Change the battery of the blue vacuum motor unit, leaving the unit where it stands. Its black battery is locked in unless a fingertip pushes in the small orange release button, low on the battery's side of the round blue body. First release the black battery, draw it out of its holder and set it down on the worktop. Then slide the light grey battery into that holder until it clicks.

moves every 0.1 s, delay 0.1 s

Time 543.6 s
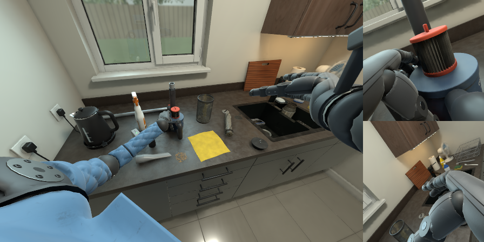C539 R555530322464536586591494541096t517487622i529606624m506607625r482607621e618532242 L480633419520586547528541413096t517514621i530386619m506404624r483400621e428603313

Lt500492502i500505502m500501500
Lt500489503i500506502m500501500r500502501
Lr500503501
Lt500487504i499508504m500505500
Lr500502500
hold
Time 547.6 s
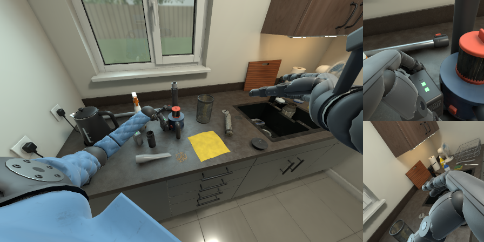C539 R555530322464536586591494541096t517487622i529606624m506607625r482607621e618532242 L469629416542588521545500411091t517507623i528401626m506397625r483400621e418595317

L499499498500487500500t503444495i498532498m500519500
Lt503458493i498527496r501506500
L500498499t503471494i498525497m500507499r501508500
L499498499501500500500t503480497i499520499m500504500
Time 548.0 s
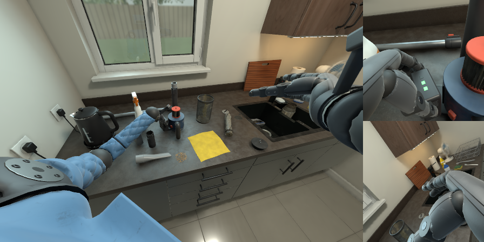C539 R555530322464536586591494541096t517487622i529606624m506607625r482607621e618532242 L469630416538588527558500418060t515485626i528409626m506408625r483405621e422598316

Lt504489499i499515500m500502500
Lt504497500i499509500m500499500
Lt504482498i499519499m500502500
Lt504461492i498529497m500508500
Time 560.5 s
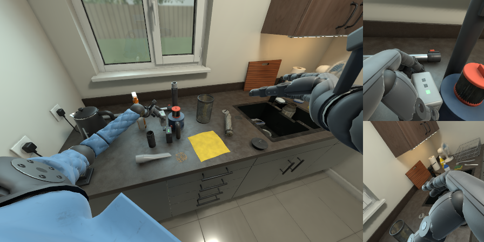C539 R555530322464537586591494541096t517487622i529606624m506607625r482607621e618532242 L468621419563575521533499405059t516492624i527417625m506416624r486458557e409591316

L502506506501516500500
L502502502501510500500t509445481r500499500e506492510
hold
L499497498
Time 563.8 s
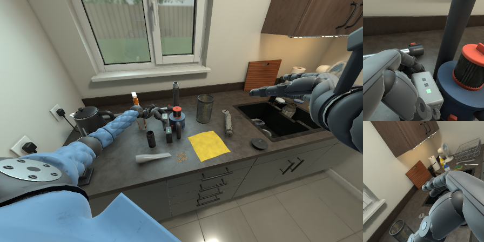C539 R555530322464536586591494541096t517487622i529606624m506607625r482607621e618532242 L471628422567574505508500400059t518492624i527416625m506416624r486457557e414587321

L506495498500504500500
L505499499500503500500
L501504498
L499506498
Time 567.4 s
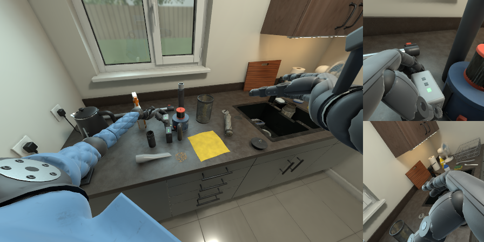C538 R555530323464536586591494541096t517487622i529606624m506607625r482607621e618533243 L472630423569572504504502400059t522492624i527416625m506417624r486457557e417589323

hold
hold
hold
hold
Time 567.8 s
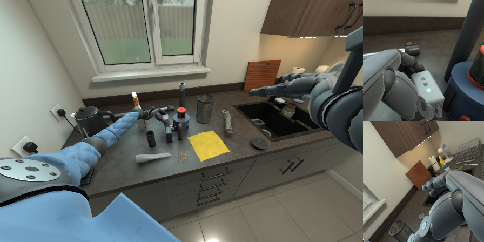C538 R555530323464536586591494541096t517487622i529606623m506607625r482607621e618533243 L472631423569572504504502400059t522492624i527416624m506417625r486457557e417589323

L500497495
L501482496
L501480499
hold
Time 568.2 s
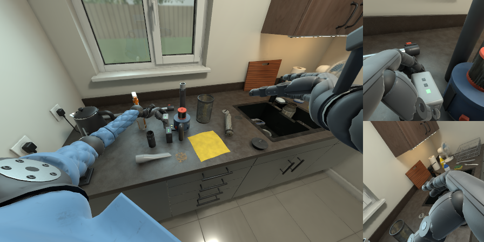C539 R555530322464537586591494541096t517487622i529606624m506607625r482607621e618532242 L472627422567574502504500400059t518492624i527416625m506416625r486457557e416587322

hold
hold
L509498499501503500500t507445481m500529491
L517499500501507500500
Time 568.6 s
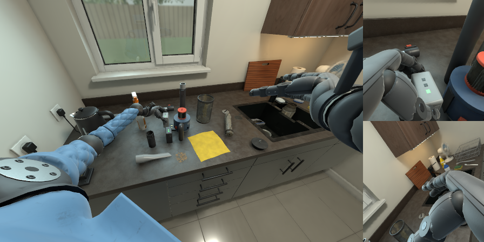C539 R555530322464536586591494541096t517487622i529606623m506607625r482607621e618532242 L472626422567574502503500400059t517492624i527416625m506416625r486457557e415586323

L520499499501508501500
L518499499501507501500
L511503499500505500500
L505505498t508445481
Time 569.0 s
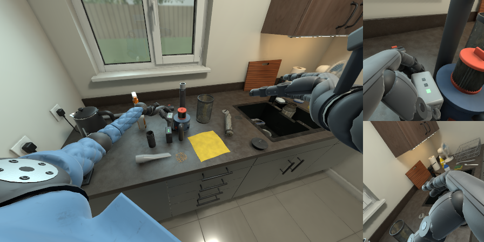C539 R555530322464536586591494541096t517487622i529606624m506607625r482607621e618532242 L480627422566575495492501400059t519492624i527416625m506416625r486457557e421586326

L501503498
hold
hold
hold
L499498498502501501500
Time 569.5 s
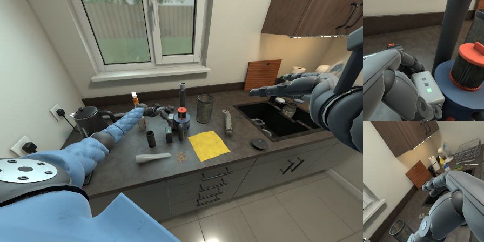C539 R555530322464536586591494541096t517487622i529606624m506607625r482607621e618532242 L481629422567574494491500400059t522492624i527416625m506417625r486457557e424586326

L499499499504502502500
L499499499
L500499498
hold
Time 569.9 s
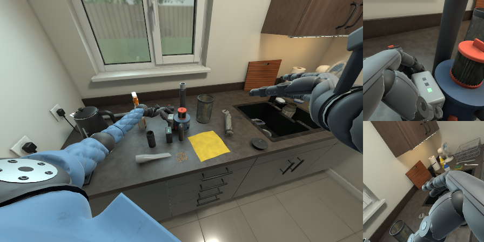C539 R555530322464536586591494541096t517487622i529606624m506607625r482607621e618532242 L481630422565576496489503401059t522492624i527416625m506417625r486457557e424587326

hold
L500504498
L499509498
L499513497
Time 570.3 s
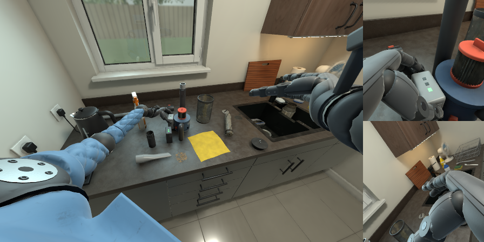C539 R555530322464536586591494541096t517487622i529606624m506607625r482607621e618532243 L481630423566575496490504401058t524492624i527416625m506418625r486457557e424587326

L499517496
L499517496t498444481m500526491
L499515497
L500508498
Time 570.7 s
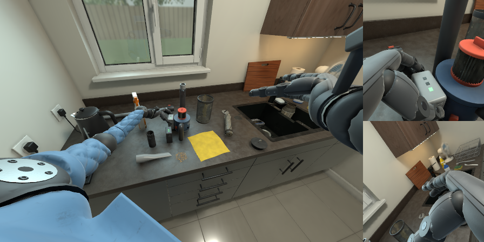C538 R555530323464536586591494541096t517487622i529606624m506607625r482607621e618533244 L480631424567575497490506401058t525493624i527417624m506419624r486457557e426588328

L501500499
L501495499
L501491498
L500491497
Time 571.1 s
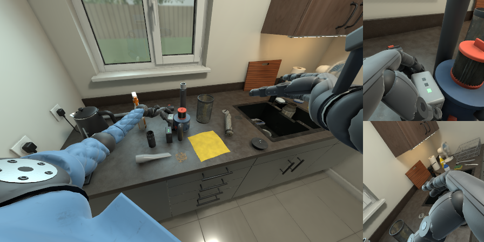C539 R555530323464537586591494541096t517487622i529606624m506607625r482607621e618533242 L481630422565576496490503401059t520492624i527416625m506417624r486457557e425587326

L500491497
Lt505445481m500528491
hold
hold
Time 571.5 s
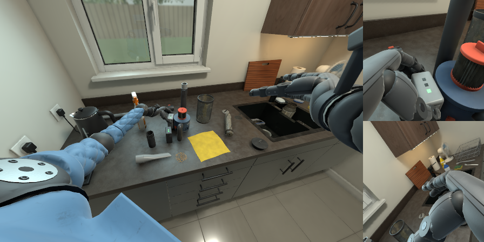C539 R555530322464536586591494541096t517487622i529606624m506607625r482607621e618532242 L481629422565576496490503401059t519492624i527416625m506417624r486457557e424587326

L498498497501498500500
L495499496501496500500t507445481
L492499494500493500500
L490497494500491500500e484500493
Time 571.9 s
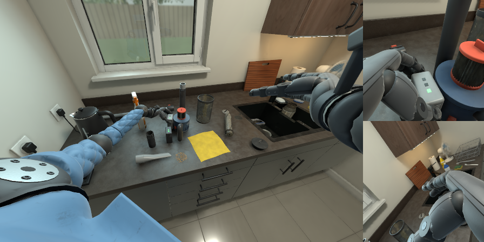C539 R555530322464536586591494541096t517487622i529606624m506607625r482607621e618532242 L479630421565576498494503400059t520492624i527416625m506417625r486457557e422588325

L488496495501490500500e483500493
L488496495501490500500
L490496494500491500500
L488495494500490500500t507445481
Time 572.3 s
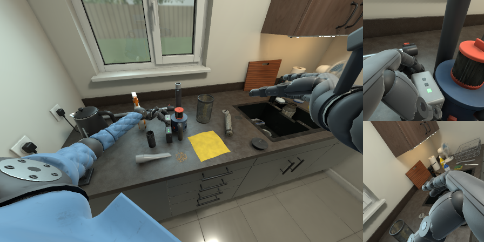C539 R555530322464537586591494541096t517487622i529606624m506607625r482607621e618532242 L475630420565576508508503400059t521492624i527416625m506417625r486457557e415588321

L488496494501490500500
L490497494500491500500
L494496496500494500500
hold
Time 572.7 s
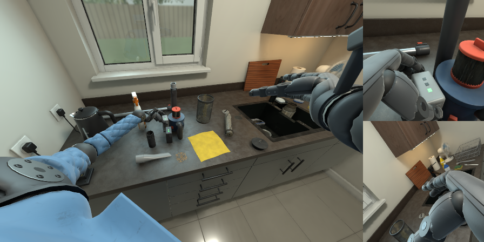C539 R555530322464536586591494541096t517487622i529606624m506607625r482607621e618532242 L471630419563576516521504402059t523492624i527416625m506418624r486457557e410590317

hold
hold
L500498499t503470496i498516499m500514497
Lt500501500i500501500m500501500
L500498498i500499500m500499500
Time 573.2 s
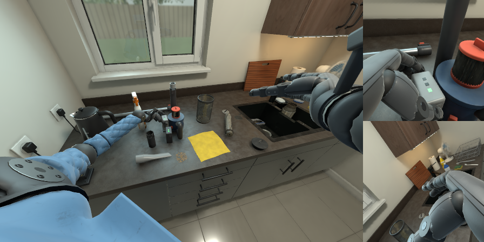C539 R555530322464536586591494541096t517487622i529606624m506607625r482607621e618532242 L470630419563576517521504402060t523493624i527416625m506417625r486457557e410591316

L500495497t501501500i500498500m500498500
L498479495t501500500i500498500m500498500
L494463491t501501500i500497500m500498500
L495456483t498507499i501492500m500492500r500502504
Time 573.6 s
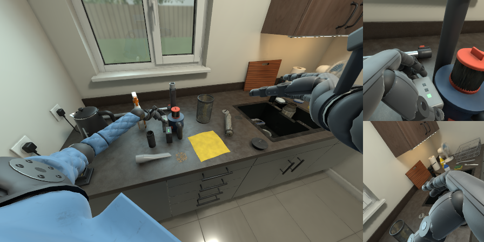C539 R555530322464536586591494541096t517487622i529606624m506607625r482607621e618532242 L469624418563576517522504403065t523496624i527413625m506414625r486457557e408590316

L500457473t496509499i501487500m500486499r500503506
L504459465t495511499i501488500m500484499r500502507e475485491
L506461460t496512499i501491500m500486500r500501505
L507462458i501493498r500500504
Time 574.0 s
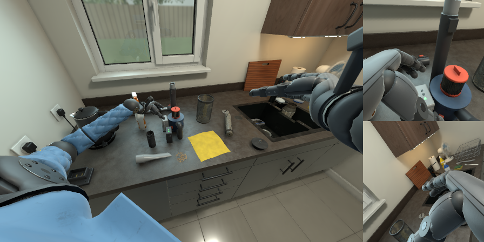C539 R555530322464536586591494541096t517487622i529606624m506607625r482607621e618532242 L469605406563576518522504403090t519506623i529399625m506399624r487460563e398584313

L507465460t499505499
L505478474
hold
hold
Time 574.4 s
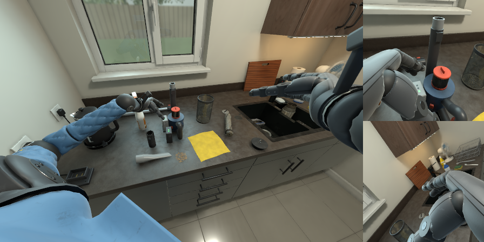C539 R555530322464536586591494541096t517487622i529606624m506607625r482607621e618532243 L472594393563576518522504403096t517513622i529398625m506393625r487460566e390578310

hold
hold
hold
hold
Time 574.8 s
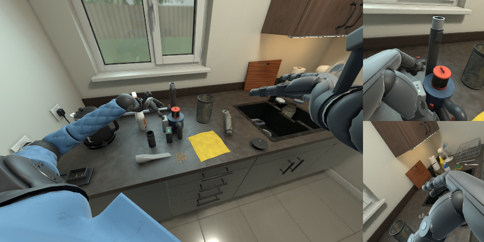C539 R555530322464537586591494541096t517487622i529606624m506607625r482607621e618532242 L472594393563576517522504403096t517514622i529398625m506393625r487460566e390578309

L500499498
hold
hold
hold
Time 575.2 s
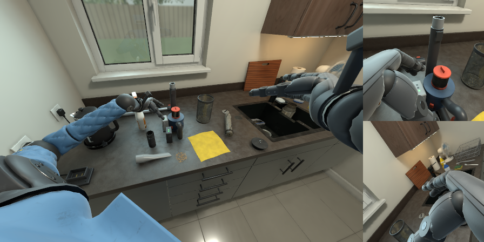C539 R555530322464536586591494541096t517487622i529606624m506607625r482607621e618532242 L471594393563576517522504402096t517514622i529398625m506393625r487460566e390578309

hold
hold
hold
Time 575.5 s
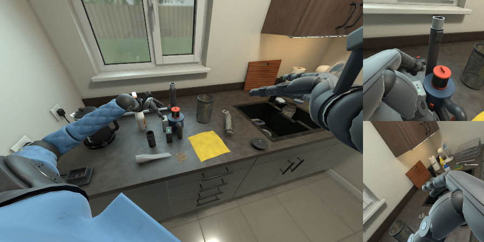C539 R555530322464536586591494541096t517487622i529606624m506607625r482607621e618532242 L471594393563576517522504402096t517514622i529398625m506393625r487460566e390578309

hold
hold
hold
hold
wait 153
done
